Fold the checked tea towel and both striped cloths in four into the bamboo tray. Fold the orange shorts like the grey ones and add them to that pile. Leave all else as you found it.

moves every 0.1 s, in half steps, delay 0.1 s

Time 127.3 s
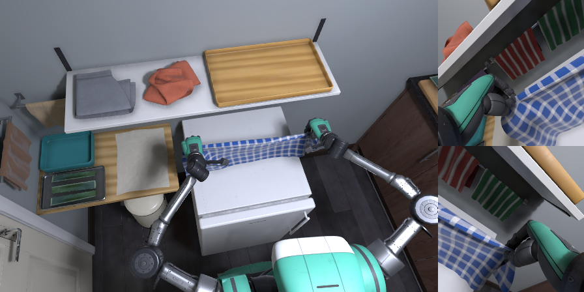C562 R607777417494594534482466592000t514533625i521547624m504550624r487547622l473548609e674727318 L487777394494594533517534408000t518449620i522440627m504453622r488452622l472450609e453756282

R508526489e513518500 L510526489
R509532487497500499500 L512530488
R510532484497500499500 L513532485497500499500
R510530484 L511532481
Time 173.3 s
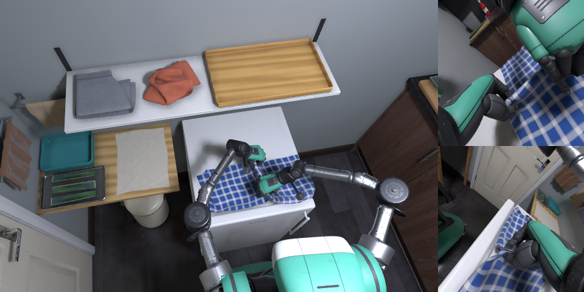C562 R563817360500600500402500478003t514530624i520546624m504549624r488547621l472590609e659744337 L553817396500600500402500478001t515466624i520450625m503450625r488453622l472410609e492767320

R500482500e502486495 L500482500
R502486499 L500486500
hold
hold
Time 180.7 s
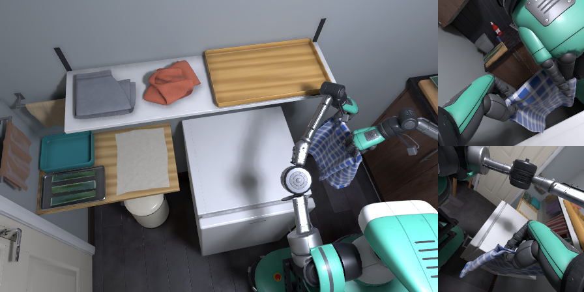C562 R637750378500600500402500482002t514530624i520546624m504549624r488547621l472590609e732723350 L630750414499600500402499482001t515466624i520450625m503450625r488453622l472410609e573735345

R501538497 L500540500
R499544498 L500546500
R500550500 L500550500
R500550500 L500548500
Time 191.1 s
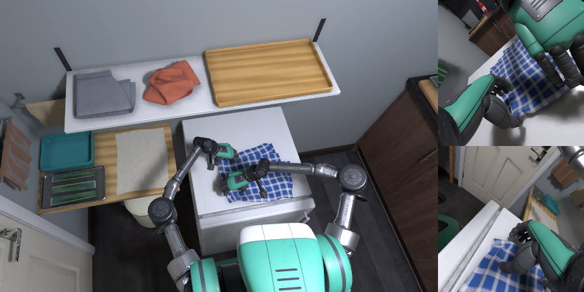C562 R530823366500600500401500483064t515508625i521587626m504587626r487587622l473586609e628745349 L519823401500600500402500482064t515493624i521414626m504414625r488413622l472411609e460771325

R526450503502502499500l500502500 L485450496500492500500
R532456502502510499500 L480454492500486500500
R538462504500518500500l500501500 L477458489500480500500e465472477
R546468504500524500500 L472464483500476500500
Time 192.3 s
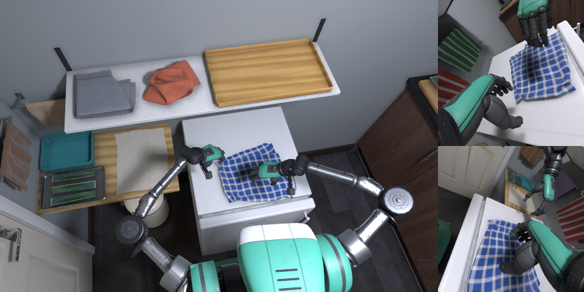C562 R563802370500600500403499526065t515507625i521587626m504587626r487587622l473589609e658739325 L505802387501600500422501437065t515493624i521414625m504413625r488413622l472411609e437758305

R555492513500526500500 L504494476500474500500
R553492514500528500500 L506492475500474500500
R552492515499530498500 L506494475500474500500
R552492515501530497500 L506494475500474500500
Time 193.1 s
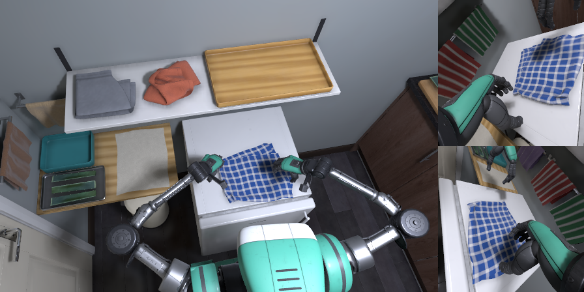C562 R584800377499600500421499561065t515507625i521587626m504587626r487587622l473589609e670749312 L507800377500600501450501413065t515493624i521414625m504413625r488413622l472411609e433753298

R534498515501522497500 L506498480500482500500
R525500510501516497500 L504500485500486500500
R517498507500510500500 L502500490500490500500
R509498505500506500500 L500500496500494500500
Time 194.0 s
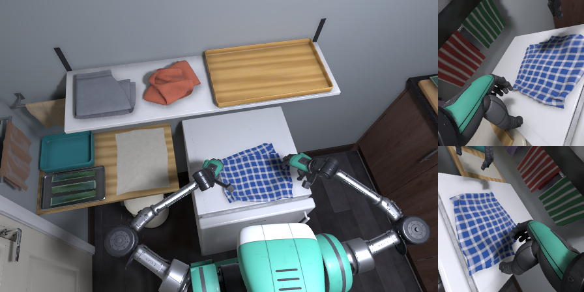C562 R591800380500600500432500573065t515507625i521587626m504587626r487587622l473589609e672755307 L508800373500600500463500407065t515493624i521414625m504413625r488413622l472411609e432752297

R504508509t500511500i500489500m500488500r500488500l500490500
R506512517t500511500i500489500m500488500r500488500l500490500
R509516522t500510500i500488500m500487500r500488500l500490500
R509522529t500510500i500487500m500487500r500488500l500489500
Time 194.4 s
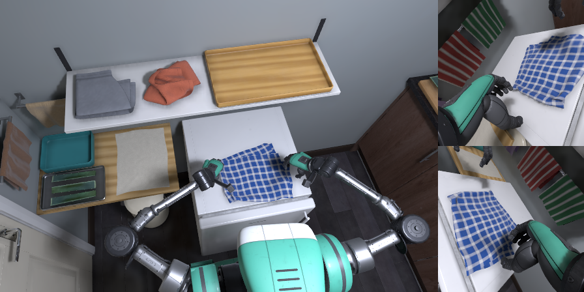C562 R592802382500600500432500573041t515518625i521575626m504574626r487574622l473578610e672754308 L508800373500600500463500407065t515493624i521414625m504413625r488413622l472411609e432752297

R510528531t500510500i500487500m500487500r500487500l500490500e494494514
R510530531t500511500i500488500m500494500r500492500l500489500e493494517 Le501492502
R510530531500498500500t500511500i500493500m500494500r500494500l500495500e491492518
R510528531t500504499i500496499m500497499l500494500e489488519
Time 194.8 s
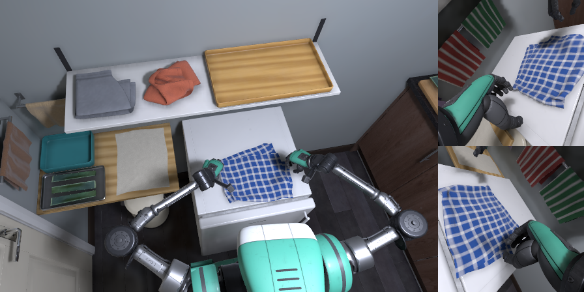C562 R594808389500600500431500573015t515531625i521560626m504561626r487561622l473564610e670752311 L508800373500600501463500407065t515493624i521414625m504413625r488413622l472411609e432752297

R509532529t501516494i500490496m500492497e489488519
R508532530t500502499i500498499m500498499e488494521
R505534529t501510497i500495499m500497499
R504534527t502514495i499493498m500497499
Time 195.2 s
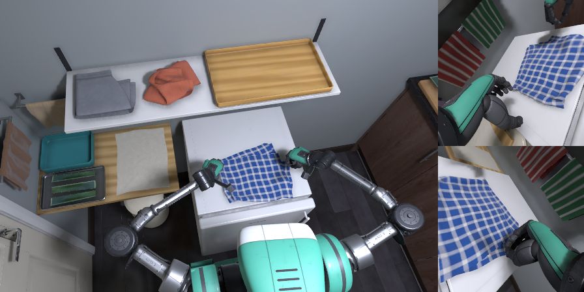C562 R596814395500600500431500572000t515540622i521554624m504555624r487558622l473560610e668750315 L508800373500600501463501407065t515493624i521414625m504413625r488413622l472411609e432751297

R505534524500500500500t502517494i499492497
R504536522t500494502i500503500m500503501
R502536523t500491503i501504501
R501536521
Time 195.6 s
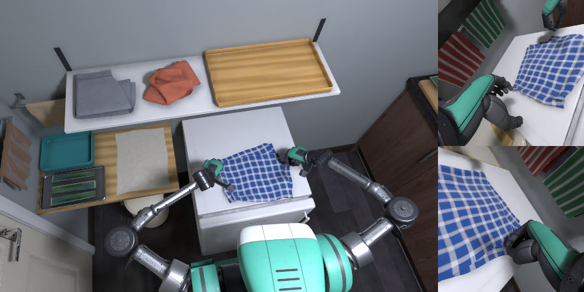C562 R597822400500600500431501572000t515543622i520555624m504555624r487558622l473560610e665749320 L508800373500600500463500407065t515493624i521414625m504413625r488413622l472411609e432751297

R501536521m500502501
R502534517
R500530513
R500522509
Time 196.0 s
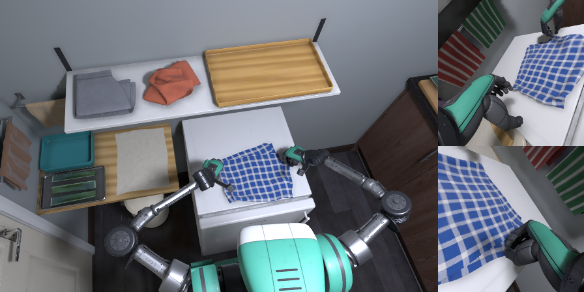C562 R597830404501600500431501572006t515537624i521557625m504557625r487558622l473560610e661749325 L508800373500600500463500407065t515493624i521414625m504413625r488413622l472411609e432751297

R501514506
R500506504
hold
hold
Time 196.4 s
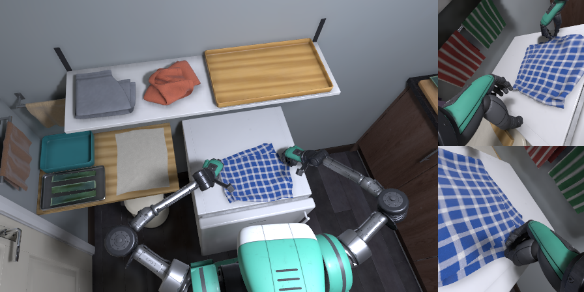C562 R597832406500600500431500572006t515536624i521557625m504557625r487558622l473560610e660749327 L508800373500600500463500407065t515493624i521414625m504413625r488413622l472411609e432751297

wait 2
R502502499
R500504500
R500504500
R500502500
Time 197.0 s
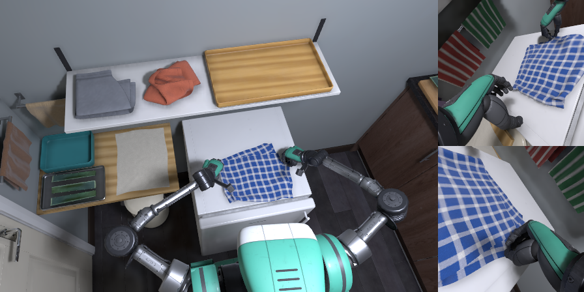C562 R597833406501600500431500572006t515536624i521557625m504557625r487558622l473560610e660750328 L508800373500600500463500407065t515493624i521414625m504413625r488413622l472411609e432751297

R500502500
R499504498
hold
R500502500
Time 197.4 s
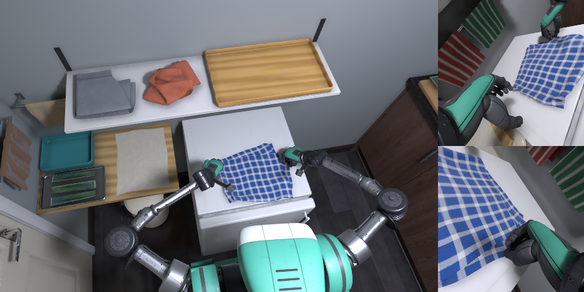C562 R597834406501600500431500572006t515536624i521557625m504557625r487558622l473560610e660750328 L508800373500600500463500407065t515493624i521414625m504413625r488413622l472411609e432751297

hold
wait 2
R499500503
R496502511
R494502516
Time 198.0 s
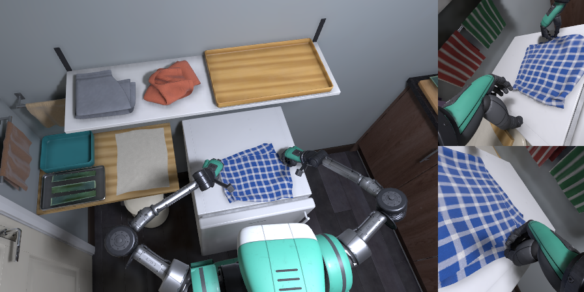C562 R597834406501600500431500572006t515536624i521557625m504557625r487558622l473560610e659750328 L508800373500600500463500407065t515493624i521414625m504413625r488413622l472411609e432751297

R495502518
R495502518
R495504518
R495502518
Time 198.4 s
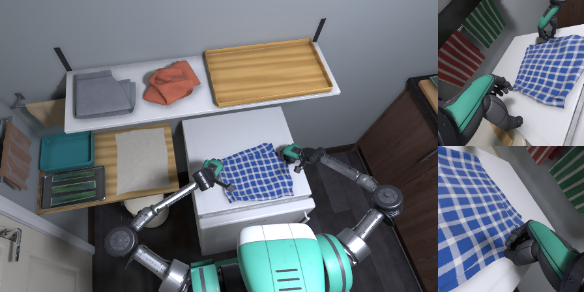C562 R596834410501600500431500572006t515536624i521556625m504557625r487558622l473560610e657750331 L508800373500600501463501407065t515493624i521414625m504413625r488413622l472411609e432751297

R495502518i499502500
R493504519
R496502520i500502501
R495502518i500502501
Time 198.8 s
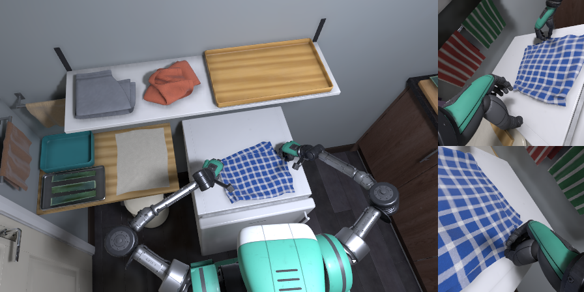C562 R595834414501600500431500572006t515536624i520557625m504557625r487558622l473560610e655750334 L508800373500600501463501407065t515493624i521414625m504413625r488413622l472411609e432751297

R495502518t500500501
R495504518
R496504520
R496504520
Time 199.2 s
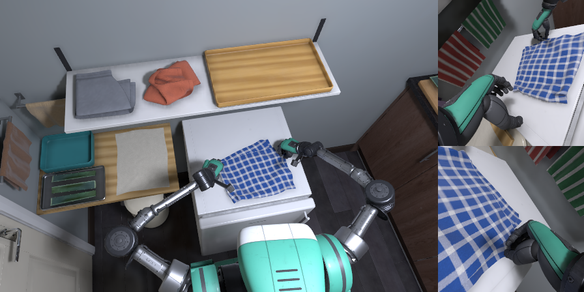C562 R594834418500600500431500572006t515536625i521557625m504557625r487558622l473560610e652751336 L508800373500600501463501407065t515493624i521414625m504413625r488413622l472411609e432751297

R495504518i501501501
R495504518t499500500
R495504518
R496502520t499500499
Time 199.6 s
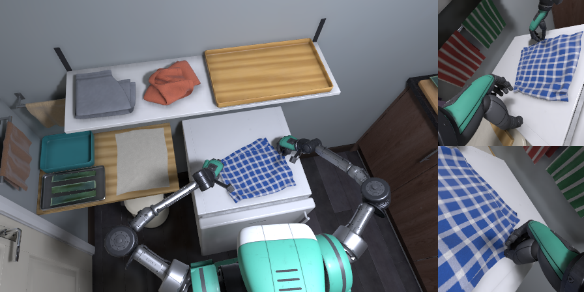C562 R592834422501600500431500572006t515536625i521557626m504557625r487558622l473560610e649752339 L508800373500600501463501407065t515493624i521414625m504413625r488413622l472411609e432751297

R494502520i500502500
R496504515
hold
Rt501500500
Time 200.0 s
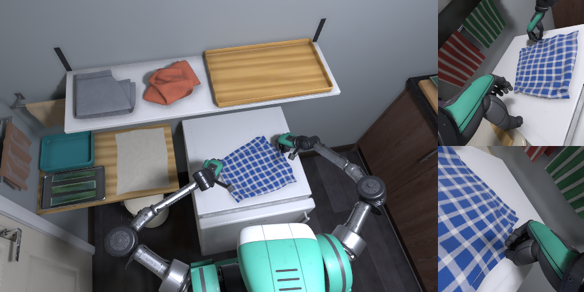C562 R591834425501600500431500572006t514536624i521556625m504557625r487558622l473560610e647753341 L508800373500600500463500407065t515493624i521414625m504413625r488413622l472411609e432751297

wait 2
R500494500t501493500i500509500m500507500r500505500l500506500
R502486499498502501500t501486500i499517500m501514500r500509499l500510500
R502476499t500482500i499521499m500517500r500515500l500516500e502482495
R503470496500504500500t499482500i500517500m500517500r500517500l499516500
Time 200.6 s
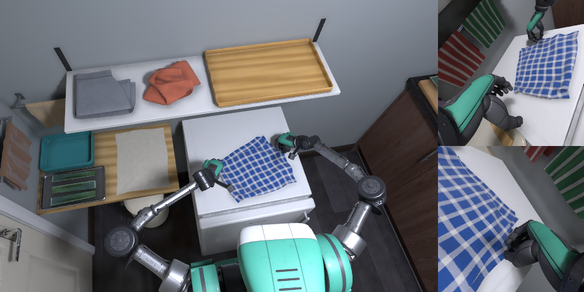C562 R592833425500600500431500573019t516531624i521565625m504564625r487563622l472565610e647753341 L508800373500600500463500407065t515493624i521414625m504413625r488413622l472411609e432751297

R502466495500506500500t499489500i500509500l500513499
R504468489500506500500t500494500i500502500r500508500
R506476484500508500500
R506484480500508500500
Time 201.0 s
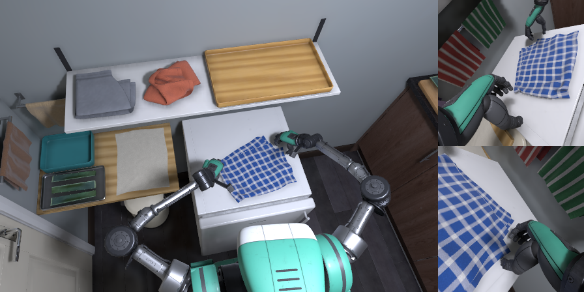C562 R592827424500600500434500575052t515514624i521581625m504580625r487579622l472582609e648748339 L508800373500600500463500407065t515493624i521414625m504413625r488413622l472411609e432751297

R508488470498510501500
R509490463500510500500
R510490455500510500500
R510492453500508500500
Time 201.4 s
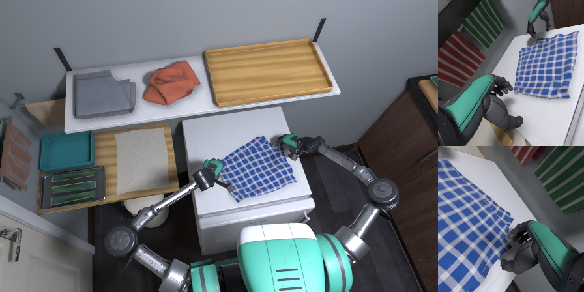C562 R594824418500600500439500579053t515513624i521580625m504581625r487581622l472583609e652743334 L508800373500600500463500407065t515493624i521414625m504413625r488413622l472411609e432751297

R511494450500508500500
R511496448500510500500
R510496451498510501500
R510498453497510499500
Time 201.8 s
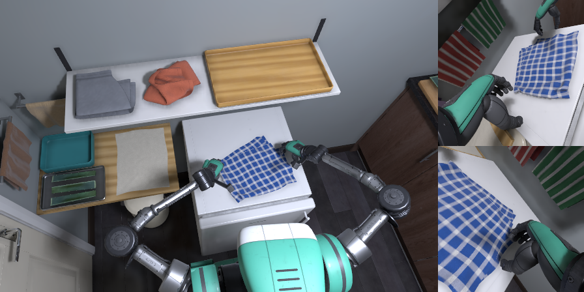C562 R596823408499600500445499583053t515513624i521580625m504581625r487581622l472583609e657740327 L508800373500600500463500407065t515493624i521414625m504413625r488413622l472411609e432751297

R510500453500510500500
R510502453502510499500
R510506451503510501500
R510510451501510502500
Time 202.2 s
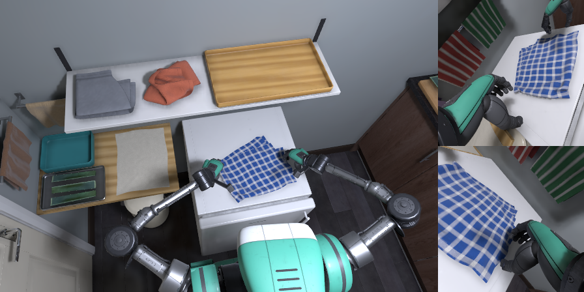C562 R598823398499600501451499587053t515513624i521580625m504581625r487581622l472583609e663740319 L508800373500600500463500407065t515493624i521414625m504413625r488413622l472411609e432751297

R509514454501510502500
R507516459502508499500
R504520471502508499500
R503522483500508500500
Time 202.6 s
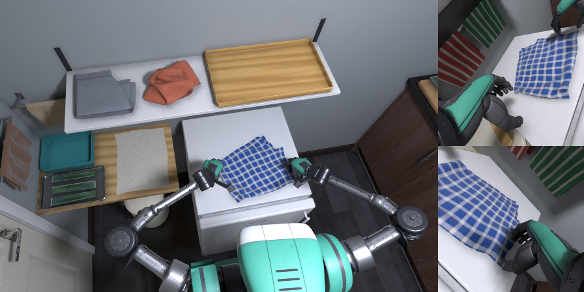C562 R600825388498600502457497590053t515513624i521580625m504581625r487581622l472583609e670749311 L508800373500600500463500407065t515493624i521414625m504413625r488413622l472411609e432751297

R501526493
R501526497
R500522500
R499518498
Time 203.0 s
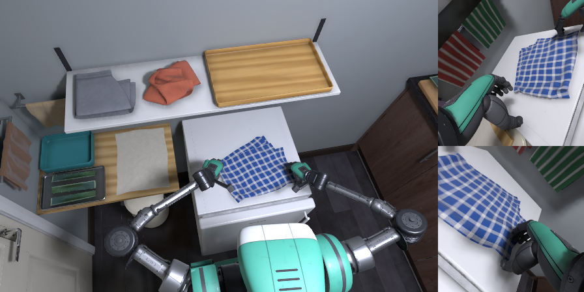C562 R600831386498600502460497592053t515513624i521580625m504581625r487581622l472583609e671752310 L508800373500600500463500407065t515493624i521414625m504413625r488413622l472411609e432751297

R499510498
hold
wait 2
R500502500
R500504500
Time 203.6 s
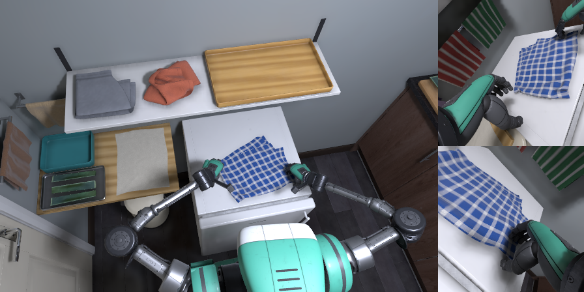C562 R600833386498600502460497592053t515513624i521580625m504581625r487581622l472583609e670752311 L508800373500600500463500407065t515493624i521414625m504413625r488413622l472411609e432751297

R500506500
R500506500
R500506500
R502506499
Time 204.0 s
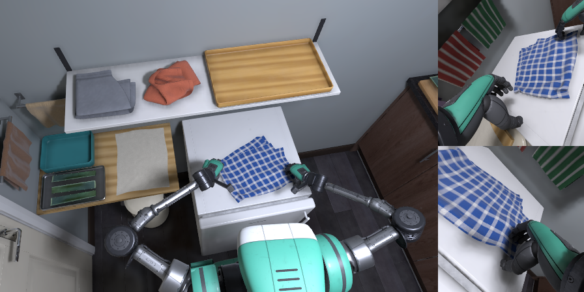C562 R600834386498600502460497592053t515513624i521580625m504581625r487581622l472583609e670751312 L508800373500600500463500407065t515493624i521414625m504413625r488413622l472411609e432751297

R502508499
R502506499t500501500
hold
R502506499501500502500
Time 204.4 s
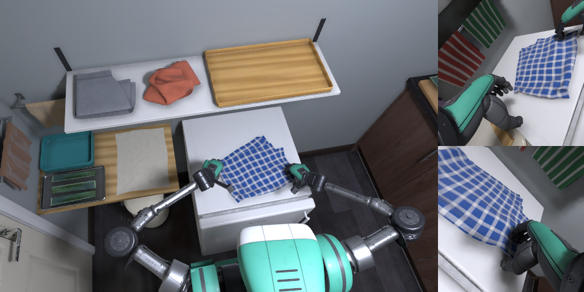C562 R600834386498600502460497592053t515513624i521580625m504581625r487581622l472583609e670751312 L508800373500600501463501407065t515493624i521414625m504413625r488413622l472411609e432751297

Rm500500501
hold
Rt500504500i500497500m500497500r500497500l500496500
Rt500506500i500495500m500495500r500495500l500494500
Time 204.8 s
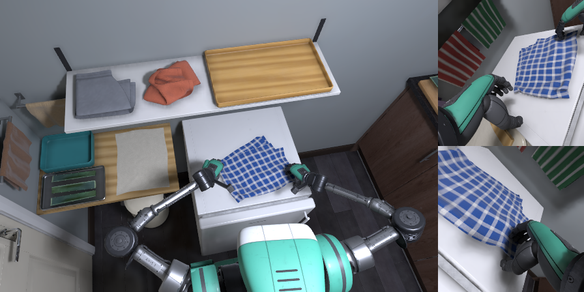C562 R600834386498600503460496592053t515513624i521580625m504580625r487581622l472583609e670752312 L508800373500600501463501407065t515493624i521414625m504413625r488413622l472411609e432751297

Rm500495500r500495500l500494500
Ri500496500m500495500r500495500l500494500
Ri500496500m500495500r500495500l500494500
R502504499t500505500i500496500m500495500r500495500l500494500
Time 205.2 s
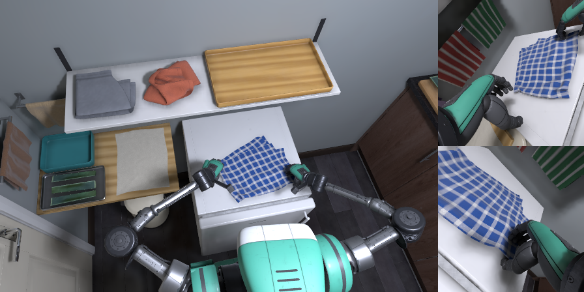C562 R600834386498600503460497592045t515515624i520575625m504575625r487575622l472575609e670752312 L508800373500600501463501407065t515493624i521414625m504413625r488413622l472411609e432751297

Rt500505500i501496500m500495500r500494500l500494500
Rt500505500i501496500m500495500r500494500l500495500
Rt500505500i500496500m500495500r500494500l500495500
R502506499t500505500i500497500m500495500r500494500l500495500
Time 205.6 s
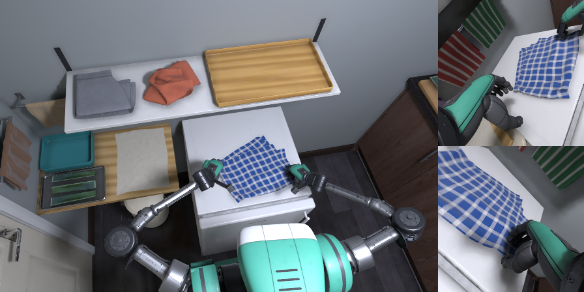C562 R600834386498600503460497592036t515518624i521570625m504569625r487567622l472568609e670752312 L508800373500600501463501407065t515493624i521414625m504413625r488413622l472411609e432751297

Rt500505500i500496500m500495500r500494500l500495500
Rt500506500m500495500r500494500l500495500
Rt500507500i500497500m500495500r500494500l501495500
Rt500507500i500497500m500495500r500494500l501495500
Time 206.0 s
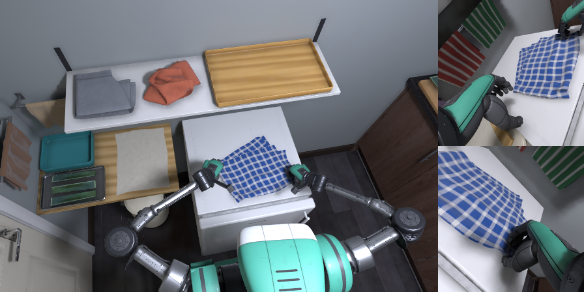C562 R600834386498600503460497592029t515521625i521565625m504564625r487560622l472561609e670752312 L508800373500600501463501407065t515493624i521414625m504413625r488413622l472411609e432751297

Rt500508500i500497501m500495500r500494500l500495500
Rt500508499i500497500m500495500r500494500l500496500
R502506499t500509499i500495500m500495500r500494500l500496500
Rt500508500i500494500m500495500r500494499l500495500
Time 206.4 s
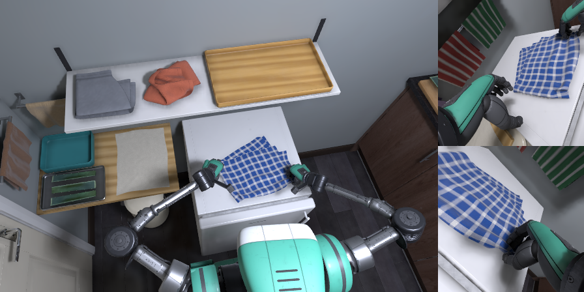C562 R600834386498600503460496592019t515526625i521562625m504558625r487553622l472556609e670752312 L508800373500600501463501407065t515493624i521414625m504413625r488413622l472411609e432751297

R502504499t500507500m500495500r500495499l500495500
R502506499t500508500i500494500m500495500l500495500
Rt500510499i500494500m500494500
Rt500511499i500493500m500494500
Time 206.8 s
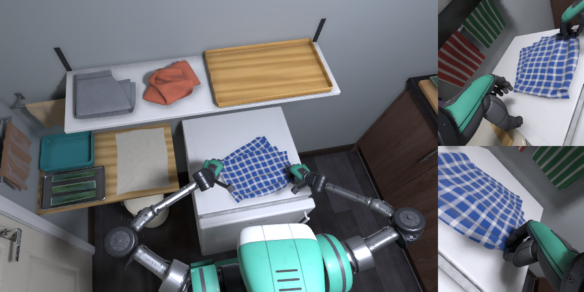C562 R600834386498600503460496592010t515530626i521556626m504554626r487547621l472550609e670752312 L508800373500600501463501407065t515493624i521414625m504413625r488413622l472411609e432751297

R502506499t500506499i500493499m500494500
Rt501509498m500497499
Rt502515497i499494498m500496498
Rt502520495i499492497m501496497
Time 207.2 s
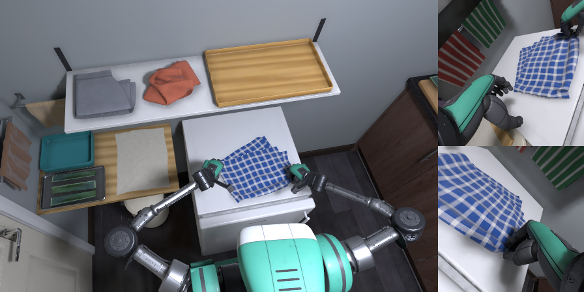C562 R600834386498600503460496592006t514531626i522552626m504550626r487547621l472549609e670752312 L508800373500600501463501407065t515493624i521414625m504413625r488413622l472411609e432751297

Rm501496498
Rt502519495i499491497m501495498
hold
hold
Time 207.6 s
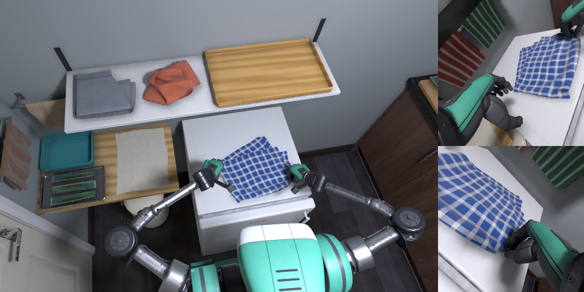C562 R600834386498600503460496592001t512535626i522551626m504550626r487547621l472549609e670752312 L508800373500600501463501407065t515493624i521414625m504413625r488413622l472411609e432751297

Rt504517495
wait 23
R500498500
R501494497
R498488496499498498500
R496480497
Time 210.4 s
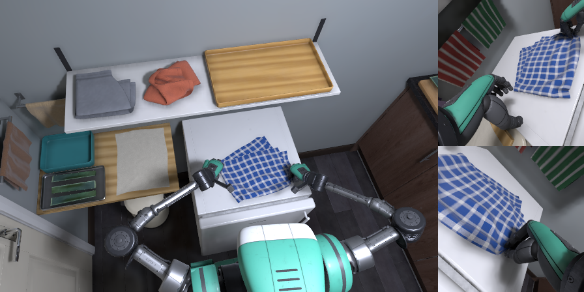C562 R600833386498600503460496592000t513536626i521550625m504551627r487547621l472549609e670752311 L508800373500600500463500407065t515493624i521414625m504413625r488413622l472411609e432751297

R494470501
R492466502500498500500m500494497
R490464503499496498500
R488464503
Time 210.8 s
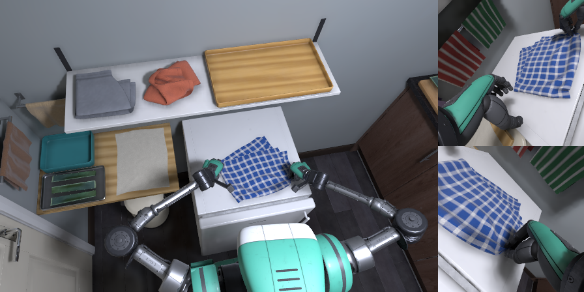C562 R599828386498600503459497591000t513536626i521549625m504551627r487547621l472549609e670750310 L508800373500600501463500407065t515493624i521414625m504413625r488413622l472411609e432751297

R488466503500498500500t503517495
R487470504500496500500
R487470504
R484470508500496500500
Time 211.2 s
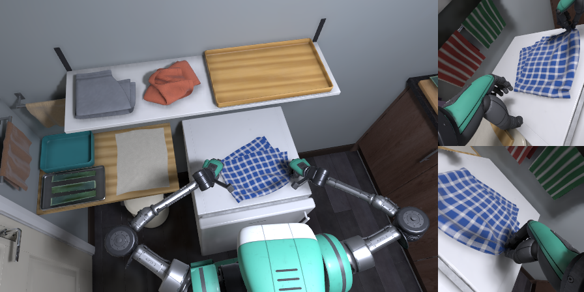C562 R596820387499600503457497590000t513536626i521550625m504551627r487547621l472549609e668745312 L508800373500600500463500407065t515493624i521414625m504413625r488413622l472411609e432751297

R482468509500494500500
R480468510500494500500
R477468511500496500500
R475470512500496500500
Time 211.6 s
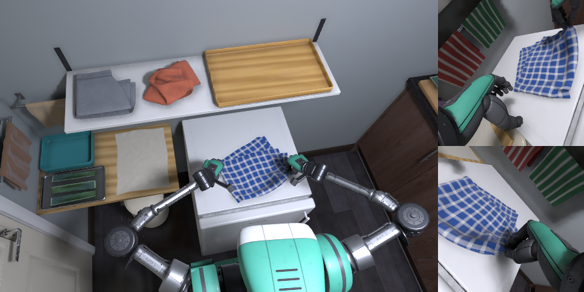C562 R592814389499600503454497589000t513536626i521550625m504551627r487547621l472549609e666741313 L508800373500600500463500407065t515493624i521414625m504413625r488413622l472411609e432751297

R476474514500494500500
R477476516
R475478517500496500500
R475480517500494500500
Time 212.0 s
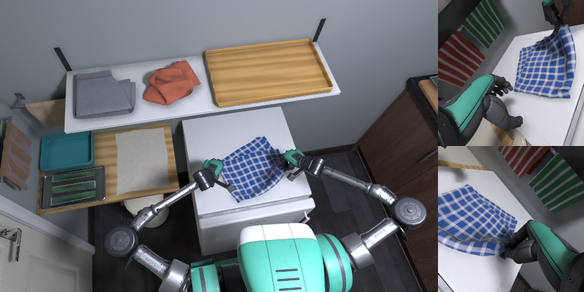C562 R587808392499600503451497587000t513536626i521550625m504551627r487547621l472549609e662735317 L508800373500600500463500407065t515493624i521414625m504413625r488413622l472411609e432751297

R477486518501494502500
R478490519501496502500
R479494521
R480496523500498500500
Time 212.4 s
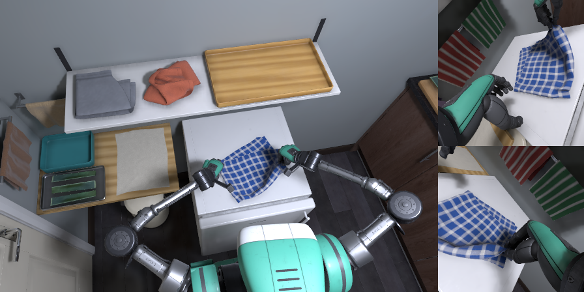C562 R582805396498600503448497585000t513536626i521550625m504551627r487547621l472549609e656730322 L508800373500600500463500407065t515493624i521414625m504413625r488413622l472411609e432751297

R479496526
R479496526500498500500
R478496528500496500500
R479496530
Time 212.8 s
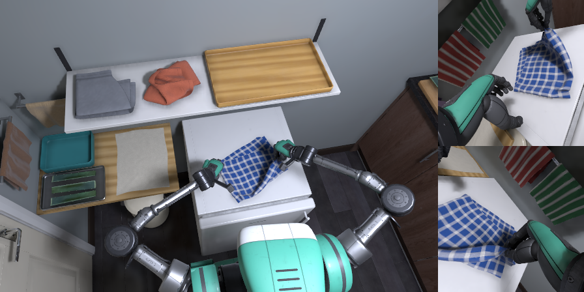C562 R578805401499600502447497585000t513536626i521550625m504551627r487547621l472549609e652729326 L508800373500600500463500407065t515493624i521414625m504413625r488413622l472411609e432751297

R483496528
R485498525
R491500518
R493498512501498502500
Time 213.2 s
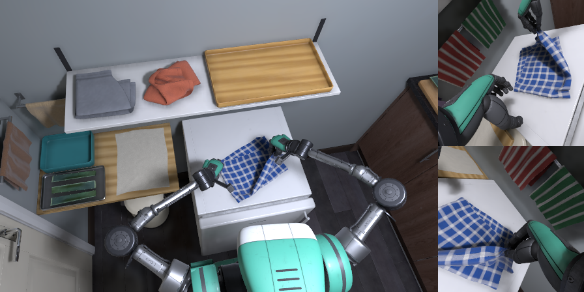C562 R574804407499600502445497584000t513536626i521550625m504551627r487547621l472549609e647728331 L508800373500600500463500407065t515493624i521414625m504413625r488413622l472411609e432751297

R496498506
hold
hold
hold
